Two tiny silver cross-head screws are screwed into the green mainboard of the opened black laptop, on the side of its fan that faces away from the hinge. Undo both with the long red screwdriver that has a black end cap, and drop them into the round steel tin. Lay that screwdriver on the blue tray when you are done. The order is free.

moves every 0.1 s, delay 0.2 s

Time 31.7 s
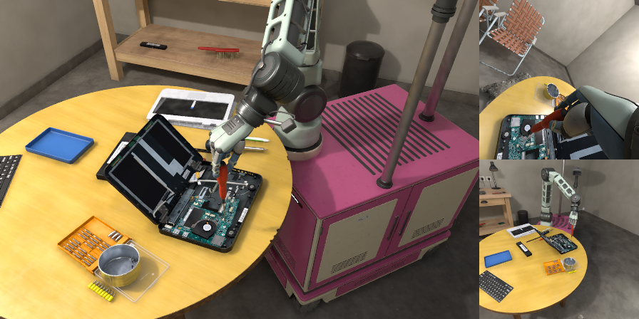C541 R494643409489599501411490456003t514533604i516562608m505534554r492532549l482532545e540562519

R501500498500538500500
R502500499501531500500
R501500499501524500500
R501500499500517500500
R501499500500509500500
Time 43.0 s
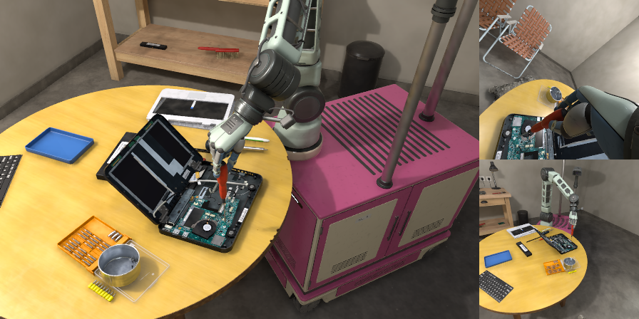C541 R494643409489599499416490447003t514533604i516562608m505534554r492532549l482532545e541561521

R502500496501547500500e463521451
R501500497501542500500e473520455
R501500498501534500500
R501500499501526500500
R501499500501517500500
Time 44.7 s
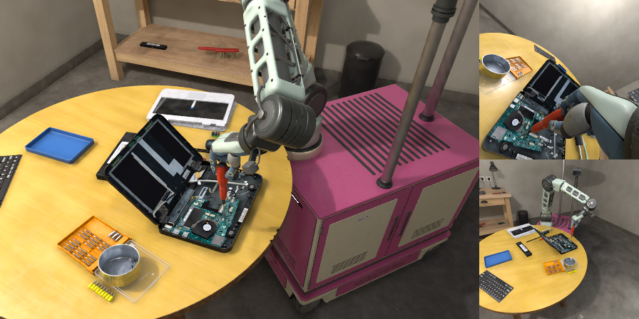C541 R494644407495599511416490554003t514533604i516562608m505534554r492532549l482532545e515575491

R501500501
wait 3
R501499500
hold
R502500501
hold
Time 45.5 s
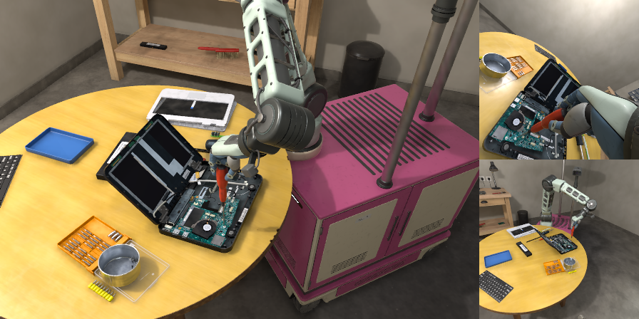C541 R494646407495599511416490554003t514533604i516562608m505534554r492532549l482532545e514575491

hold
hold
R500500501
hold
hold
R501499500
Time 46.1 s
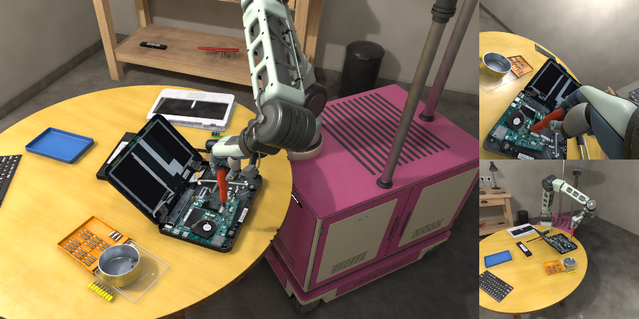C541 R494646407495599511416490554003t514533604i516562608m505534554r492532549l482532545e514575490

hold
hold
hold
hold
R501500501
R501500501500499500500
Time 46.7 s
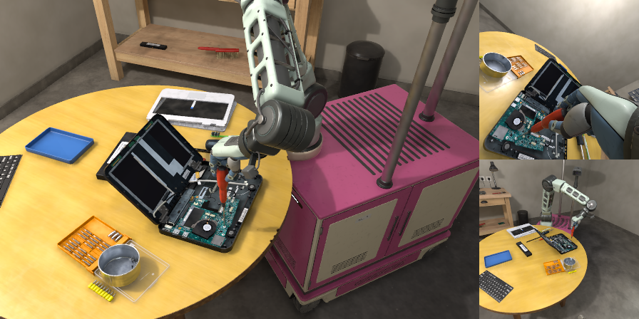C541 R494646407495599511416490554003t514533604i516562608m505534554r492532549l482532545e514575490

R501500501500496500500
R501500502500491500500
R501500502500485500500
R501500503499480501500
R502500503499476500500
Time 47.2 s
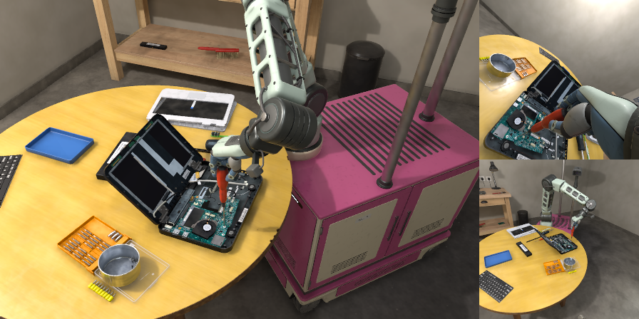C541 R494646407494599510412490546003t514533604i516562608m505534554r492532549l482532545e515574492

R502500503500473500500
R501500503500473500500
R501500503500474500500
R501500503500474500500
R500500503499473500500
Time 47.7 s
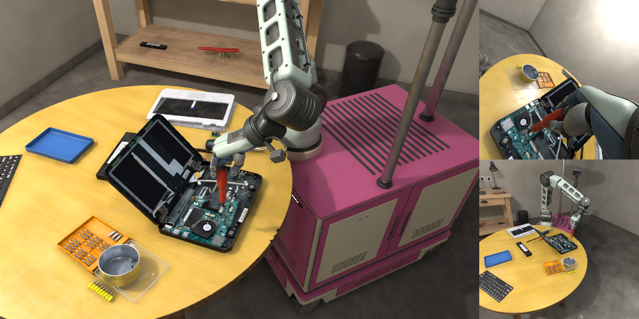C541 R494646408490599506401490501003t514533604i516562608m505534554r492532549l482532545e522568504

R500500503499472500500
R500500503500473500500
R500500503500473500500
R500500503500474500500
R500500503499473500500
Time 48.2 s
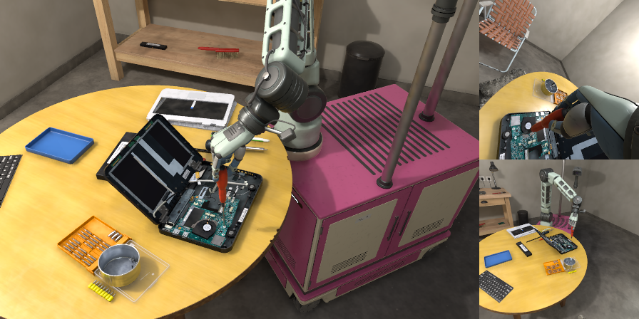C541 R494646409488599501412490453003t514533604i516562608m505534554r492532549l482532545e535563518

R499500502499473500500
R499500502500473500500
R499500501500474499500
R499500500498477496500
R499500500498478496500
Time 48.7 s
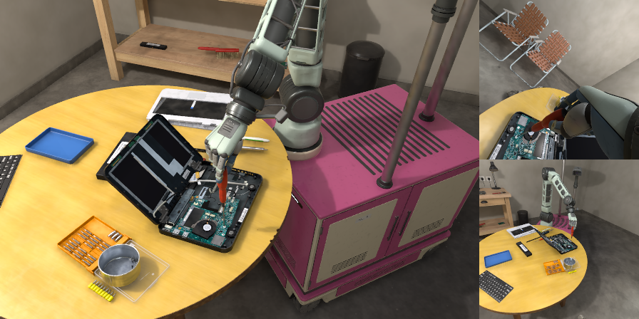C541 R493646410489599495446490417003t514533604i516562608m505534554r492532549l482532545e547561524

R498500501500471501500
R497500501501468503500
R498500501500470502500
R499500500500472500500
R500500500500473499500
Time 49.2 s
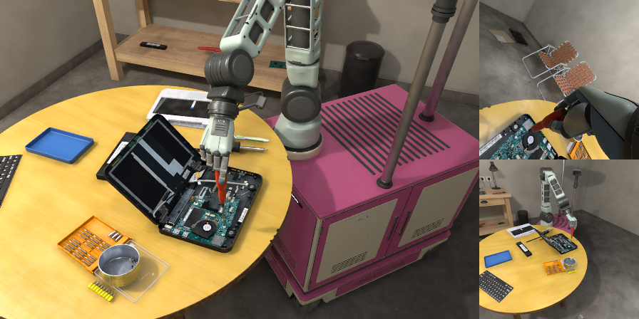C541 R492646410493599491492490401003t514533604i516562608m505534554r492532549l482532545e541561525

R499500500500473499500
R499500500500473499500
R499500499500472499500
R500500499500472499500
R501500498500473500500
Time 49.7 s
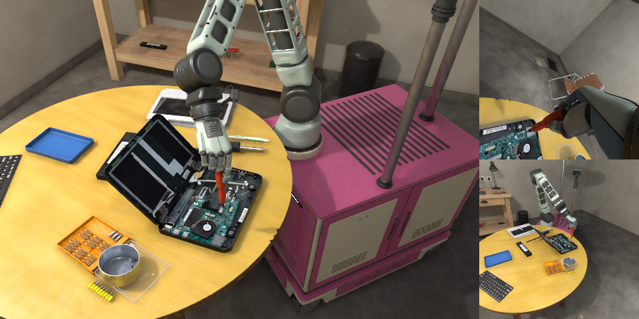C541 R491647410498599488541490409003t514533604i516562608m505534554r492532549l482532545e515567530

R500500498501472500500
R500500498501473500500
R500500498501473499500
R500500498501474499500
R500501499500477500500
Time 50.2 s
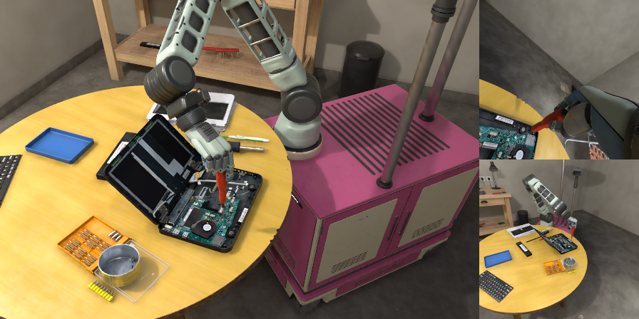C541 R490647409503599488577490436003t514533604i516562608m505534554r492532549l482532545e491578527

R501501499500482500500
R501500499501488500500
R501500500501493500500
hold
hold
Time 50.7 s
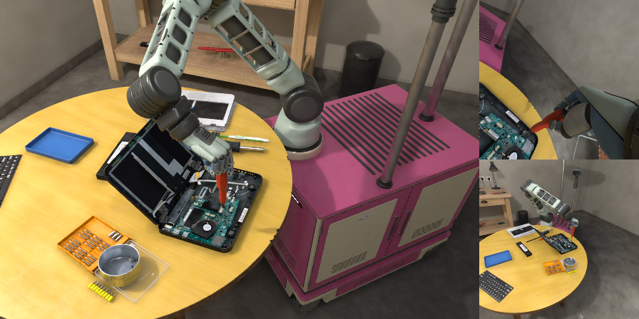C541 R490647408508599491595490469003t514533604i516562608m505534554r492532549l482532545e479587519

hold
R501497500
R501495500
R502492500
R501491500500501500500
R501493501500507500500
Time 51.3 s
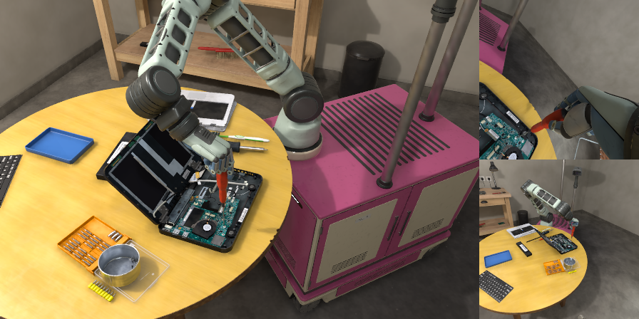C541 R490646408508599491595490471003t514533604i516562608m505534554r492532549l482532545e479588518

R501496502500515500500
R503497503500529500500
R503498504500542500500
R504499504500549500500
R504500503500549500500
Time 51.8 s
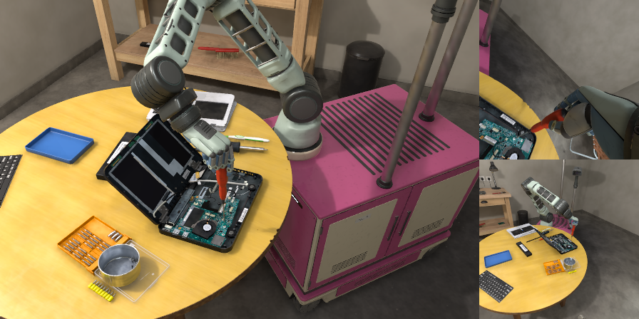C541 R490643408506599490586489449003t514533604i516562608m505534554r492532549l482532545e486581524

R504499502500549500500
R504499502500547500500
R504500501500539501500
R504499500500529501500
R503499500500524500500
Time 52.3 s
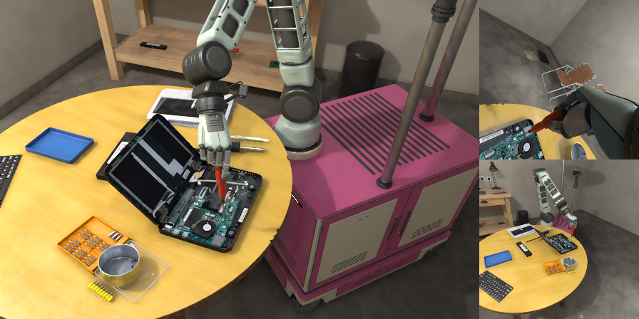C541 R492643410496599489512490401003t514533604i516562608m505534554r492532549l482532545e530563528

R503499500500523500500
R503499500500523500500
R503498500500522500500e527501490
R502498500500522500500e537502483
R502500499500523500500e544505475
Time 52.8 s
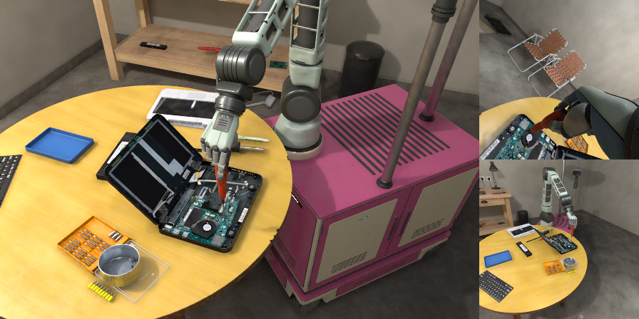C541 R493643410491599493464490407003t514533604i516562608m505534554r492532549l482532545e550560524

R504500498500527500500e554510467
R503499498500536500500e564518456
R503499497500545500500e566527445
R502499497500548500500e559536438
R502500497500547500500e542536440
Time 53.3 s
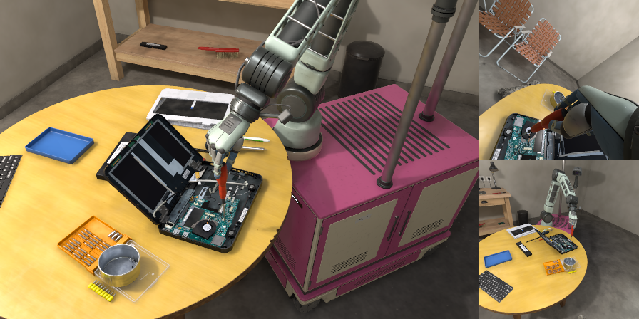C541 R494643409489599498424490436003t514533604i516562608m505534554r492532549l482532545e576565509

R502500496500542500500e517528451
R500499497500537500500e509526456
R500498498500528500500e510527461
R501499498501519500500e508522471
R501499500500511500500
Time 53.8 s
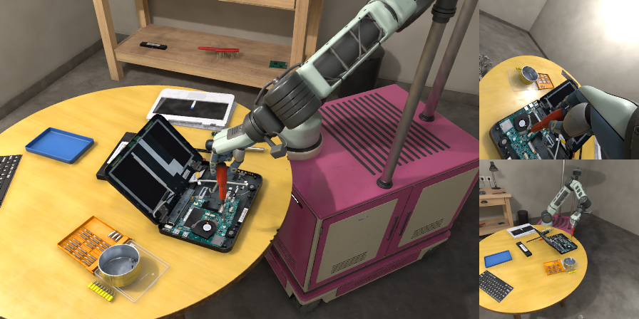C541 R494643408491599507401490512003t514533604i516562608m505534554r492532549l482532545e595582480

R500499501500505500500
R500498501
hold
hold
hold
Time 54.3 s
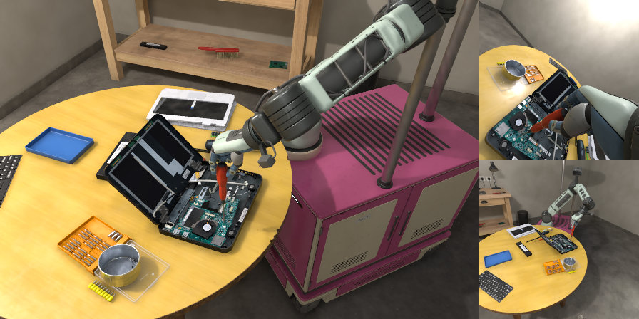C541 R494643407492599509405490531003t514533604i516562608m505534554r492532549l482532545e597588472

hold
R501497501
R501494501
R500491501
R500489501
R500490501
R501492501
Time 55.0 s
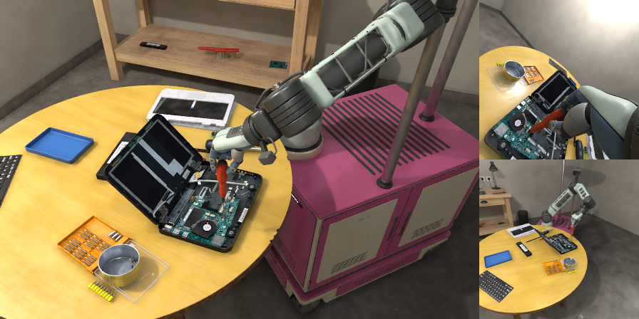C541 R494641407492599509405490531003t514533604i516562608m505534554r492532549l482532545e597587472

hold
hold
R500498501
hold
hold
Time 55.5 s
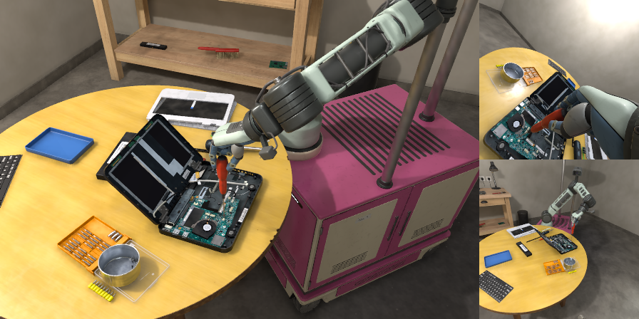C541 R494639407492599509405490531003t514533604i516562608m505534554r492532549l482532545e596587473

hold
Re495495504
Re486486511
Re479481516
Re477481517
R501499501e477483516
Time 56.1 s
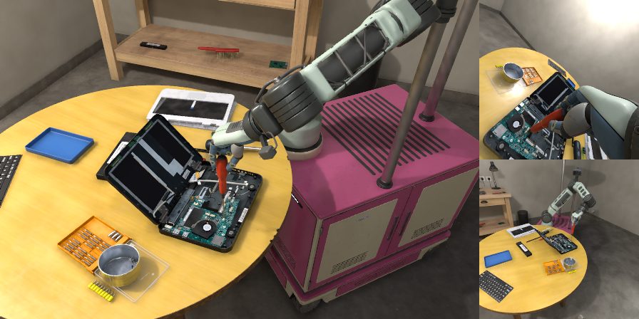C541 R494639407492599509405490531003t514533604i516562608m505534554r492532549l482532545e593584475

Re479486514
hold
hold
hold
R500501501
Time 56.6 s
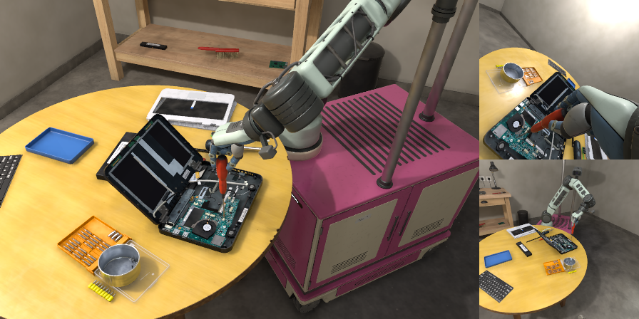C541 R494639407492599509405490531003t514533604i516562608m505534554r492532549l482532545e583576482

R500503501
R501507501500498500500
R501509501e499498502
R501507501499498500500
R500505501
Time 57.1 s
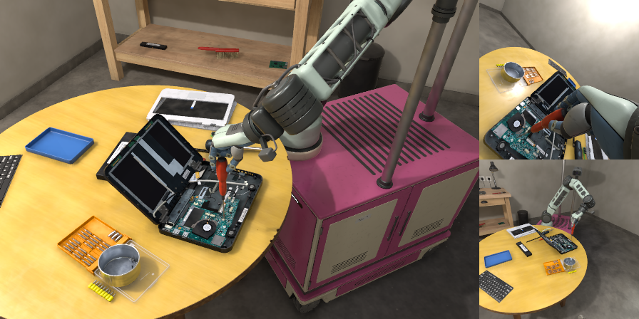C541 R494641407492599509405490530003t514533604i516562608m505534554r492532549l482532545e583577482

R500502501500499500500
hold
hold
hold
hold
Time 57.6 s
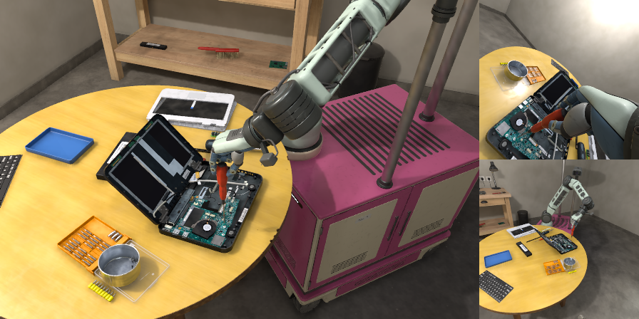C541 R494643407492599509404490527003t514533604i516562608m505534554r492532549l482532545e583576482

R501500501
R500501501
R500502501
R500503501
R501502501
R501501501
hold
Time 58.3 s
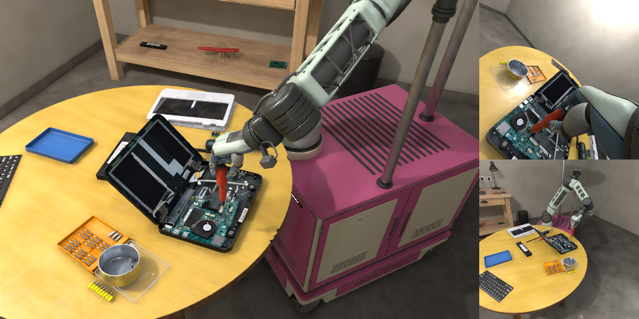C541 R494645408492599509404490527003t514533604i516562608m505534554r492532549l482532545e583577482

R500500501
hold
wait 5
R500500501
hold
hold
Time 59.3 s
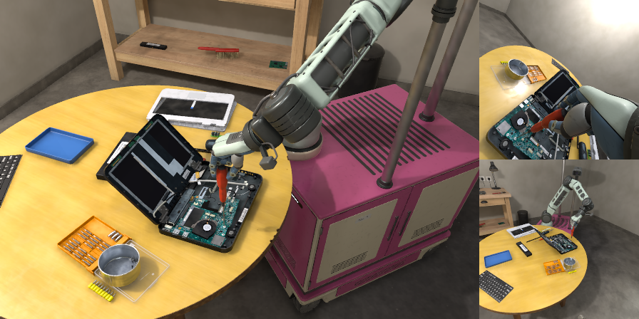C541 R494646408492599509404490527003t514533604i516562608m505534554r492532549l482532545e583577481

R501500501
hold
hold
hold
hold
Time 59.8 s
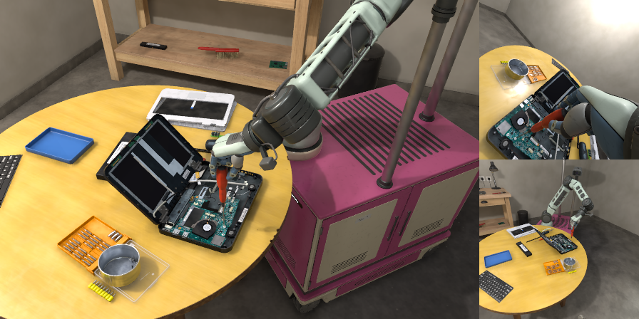C541 R494646408492599509404490527003t514533604i516562608m505534554r492532549l482532545e583577481

R500498500
R500497500
hold
R501497501
hold
hold
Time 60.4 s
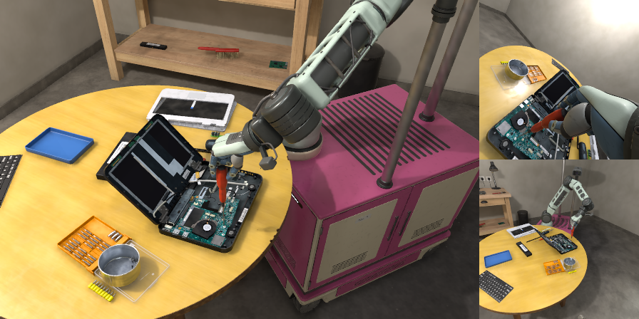C541 R494646407492599509404490527003t514533604i516562608m505534554r492532549l482532545e583577481

R500500501
hold
R501500500
R501500500
R501500501
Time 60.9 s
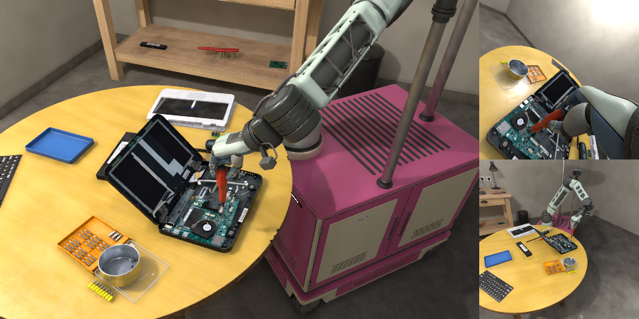C541 R494646407492599509404490527003t514533604i516562608m505534554r492532549l482532545e583577481

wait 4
R500500501
hold
R500500501500499500500
R501501501500496500500
R501500502500491500500
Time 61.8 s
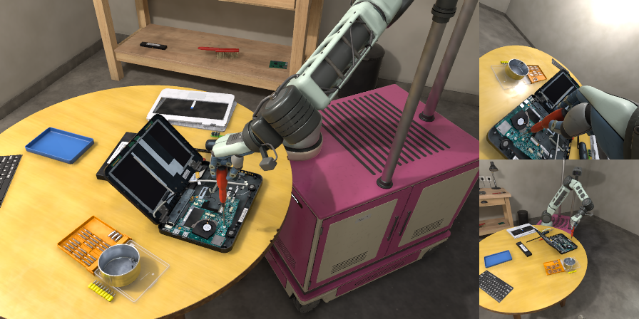C541 R494646407492599509404490527003t514533604i516562608m505534554r492532549l482532545e584577481

R501500503500485500500
R501500503500480500500
R501500503500476500500
R501500503500474500500
R500500503500473500500
